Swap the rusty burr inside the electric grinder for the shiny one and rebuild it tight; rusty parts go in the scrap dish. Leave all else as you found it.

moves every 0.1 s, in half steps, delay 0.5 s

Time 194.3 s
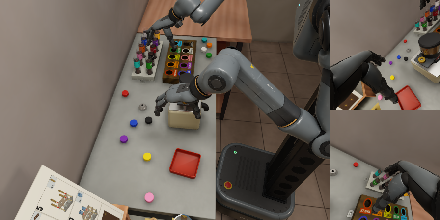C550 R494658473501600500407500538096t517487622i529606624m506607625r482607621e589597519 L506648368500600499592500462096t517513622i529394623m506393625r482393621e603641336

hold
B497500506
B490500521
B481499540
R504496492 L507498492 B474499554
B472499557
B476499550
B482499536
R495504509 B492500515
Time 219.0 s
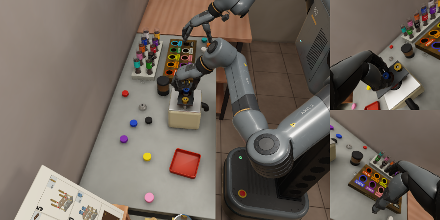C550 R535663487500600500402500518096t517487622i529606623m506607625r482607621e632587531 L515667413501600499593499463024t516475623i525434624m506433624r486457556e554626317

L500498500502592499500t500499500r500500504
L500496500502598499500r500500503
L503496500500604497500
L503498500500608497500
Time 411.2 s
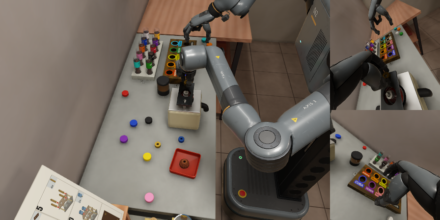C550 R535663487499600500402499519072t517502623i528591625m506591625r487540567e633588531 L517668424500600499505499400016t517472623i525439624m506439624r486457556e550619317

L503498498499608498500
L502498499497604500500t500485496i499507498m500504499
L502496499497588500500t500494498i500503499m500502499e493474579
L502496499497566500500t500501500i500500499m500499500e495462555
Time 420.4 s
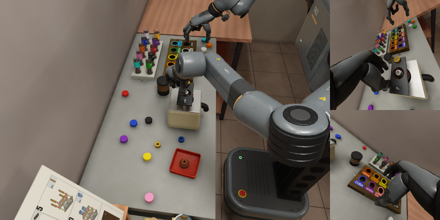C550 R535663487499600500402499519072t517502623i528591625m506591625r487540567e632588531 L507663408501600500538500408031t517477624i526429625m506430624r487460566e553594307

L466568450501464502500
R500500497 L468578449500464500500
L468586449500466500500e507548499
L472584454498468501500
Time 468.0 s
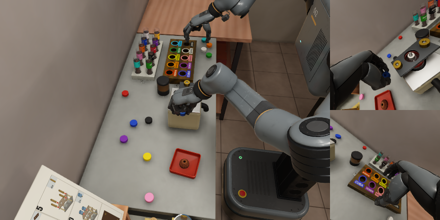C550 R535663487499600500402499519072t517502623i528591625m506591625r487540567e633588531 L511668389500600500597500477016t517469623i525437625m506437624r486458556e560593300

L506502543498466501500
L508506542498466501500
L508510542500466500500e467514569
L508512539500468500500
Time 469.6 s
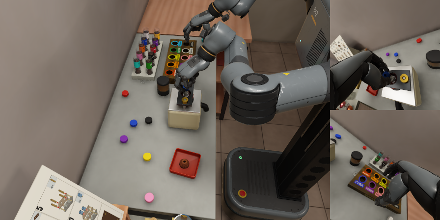C550 R535663487499600500402499519072t517502623i528591625m506591625r487540567e633588531 L515662412500600500592499540016t517469623i525437625m506437624r486458556e541596333

L500508500
hold
hold
L501504502
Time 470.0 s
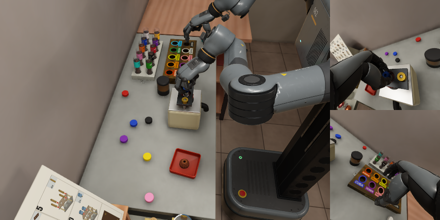C550 R535663487499600500402499519072t517502623i528591625m506591625r487540567e633588531 L516666413501600500592499540016t517469623i525437625m506437624r486458556e540598334

hold
Le502526499
Le508564491
L502504503e514586489
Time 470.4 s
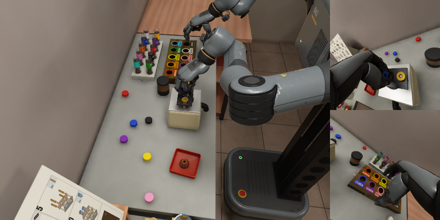C550 R535663487499600500402499519072t517502623i528591625m506591625r487540567e633588531 L516667413500600500592500540016t517469623i525437625m506437624r486458556e540599334

Le519590495
R501502502 Le524592499
L502502503e528590503
Le533588510
L504502505e537586515
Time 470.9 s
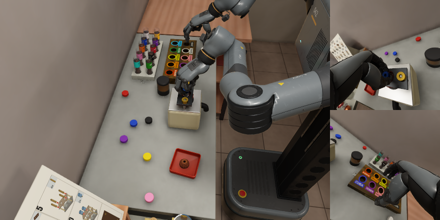C550 R535663487499600500402499519072t517502623i528591625m506591625r487540567e633588531 L516667413500600500592500540016t517469623i525437625m506437624r486458556e541605333

Le539580520
L502502503e529554515
Le512522506
hold
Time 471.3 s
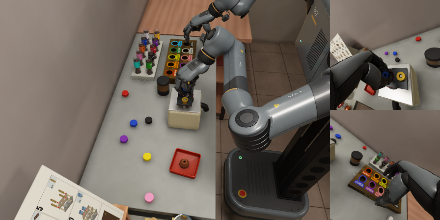C550 R535663487499600500402499519072t517502623i528591625m506591625r487540567e633588531 L515667413500600500592500540016t517469623i525437625m506437624r486458556e546623332

Lt501483495i499511496r500499500
hold
hold
L502502503502510499500
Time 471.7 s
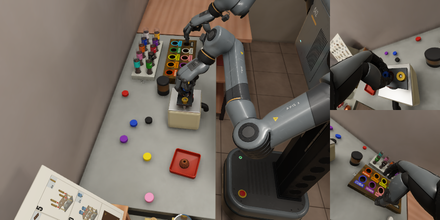C550 R535663487499600500402499519072t517502623i528591625m506591625r487540567e633588531 L515667413500600500592500540016t517469623i525437625m506436624r486458556e553639336

L502502503502522499500
L501502502500538500500
R500500500 L501502502500552500500t503484495i499509497
L498502501502570499500
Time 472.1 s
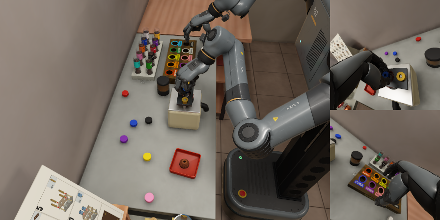C550 R535663487499600500402499519072t517502623i528591625m506591625r487540567e633588531 L515667413500600500592500540016t516469623i525437624m506437624r486457556e553639336

L498504501500590497500
L500504503500602500500m500508497
L501504504502606499500e517446428
L501504504502606499500
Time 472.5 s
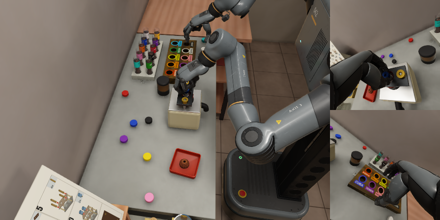C550 R535663487499600500402499519072t517502623i528591625m506591625r487540567e633588531 L515667413500600500598500520016t516469623i525438624m506437624r486457556e553637331

L501504504502606499500
L502502503502604499500
L502502503500600497500
R500500503 L501504502500598497500
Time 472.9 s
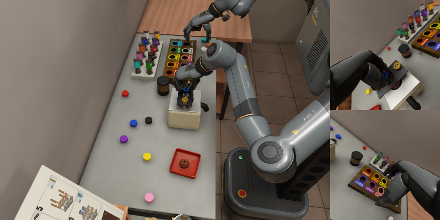C550 R535663487499600500402499519072t517502623i528591625m506591625r487540567e633588531 L515667413500600499589499455016t516470623i525438624m506438624r486457556e557631316

L502502503502598499500
L502502503502602499500
L502500503500606497500
R498502501 L502500503500606497500
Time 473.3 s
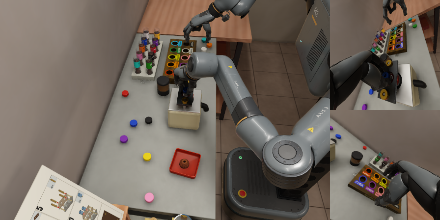C550 R535663487499600500402499519072t517502623i528591625m506591625r487540567e633588531 L516667412500600499532499405016t516471623i525439624m506438623r486457556e557618307

L502500503499606498500
L503500500499606498500
L503498500499608498500
L501498502499600498500e480480584
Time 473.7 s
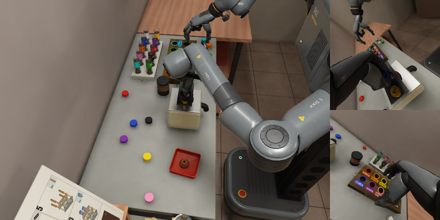C550 R535663487499600500402499519072t517502623i528591625m506591625r487540567e633588531 L515667412499600499461499408016t517471623i525439624m506439623r486457556e550614315

L501498502499580498500e484462564
L503498500499556498500e487462545
L503498500497528500500
hold
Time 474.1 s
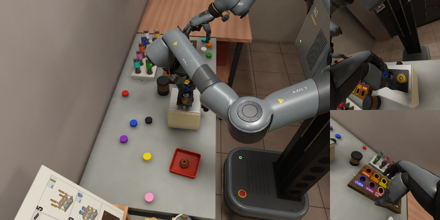C550 R535663487499600500402499519072t517502623i528591625m506591625r487540567e633588531 L516667412499600500407499463016t517471623i525439624m506439623r486457556e543615333

hold
L503498500500494500500t500489497i500504499m500503499e497492500
L503498500500490500500t500498500i500501500m500501500e498488494
L503496500500492500500t500501500i500499500m500499500e499488493
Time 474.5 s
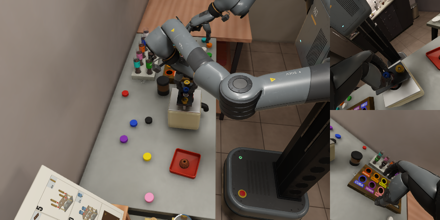C550 R535663487499600500402499519072t517502623i528591625m506591625r487540567e633588531 L515667412500600500401499513016t518471623i525438624m506439623r486457556e539609347

L503494500500494500500t500501500i500499500m500499500e498484497
L503494500500478500500t500501500i500498500m500498500e499488486
L501496502500454500500i500498500m500498500
L500496500500426500500
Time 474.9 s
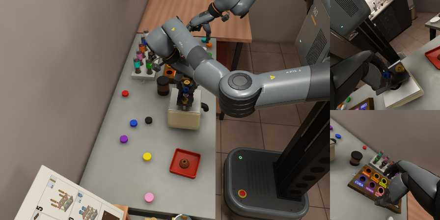C550 R535664487499600500402499519072t517502623i528591625m506591625r487540567e633588531 L515667412499600500401499512017t517471623i525438624m506438624r486457556e539608348

L500496497500406500500t501500499
L500496497503394500500t501499499
L502496499503394500500
L501498502501392502500m500499500r500501501
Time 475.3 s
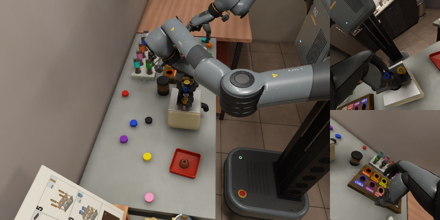C550 R535664487499600500402499519072t517502623i528591625m506591625r487540567e633588531 L516666413499600500400499498022t517475624i525436624m506437624r486457556e539605346

L500498503501394502500t499500500i500499500m500498500r500501505e539476416
L500500503501402502500i500498500r500503506
R501500502 L500500503501410502500m500498501r500502507
L500500503501414502500r500501505e523478464
